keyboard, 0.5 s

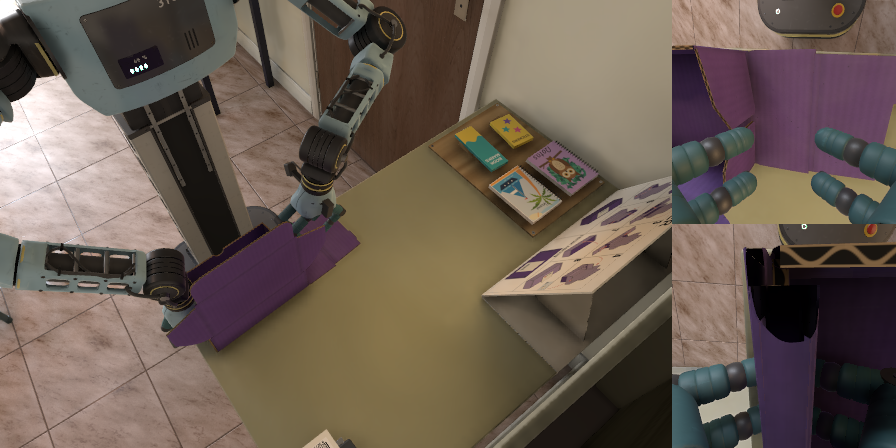R -315 950 395, 0 100 1, 78 -1 63, 3, tips 19 -10 107, 19 9 106, -19 10 106, -19 -10 107. L -100 880 565, -21 97 -15, 76 26 60, 39, tips 19 28 112, 19 -27 112, -19 -27 112, -19 28 112. Base. Camera 938, -4 83 55, 100 5 0

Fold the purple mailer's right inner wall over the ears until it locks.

R> d1 f6 x3 L> d40 f42 w28 k4 j4
